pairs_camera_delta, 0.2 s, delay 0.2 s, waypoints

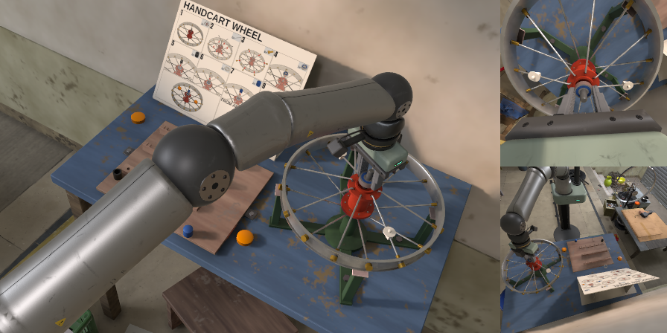R 234 19 973, 7 58 81, -51 -67 53, 32. Camera 916, 9 -66 -75

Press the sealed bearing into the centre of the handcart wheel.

position x=+0 y=+1 z=+2 rotation rx=-0.2 ry=+0.0 rz=+0.2 grip=+10
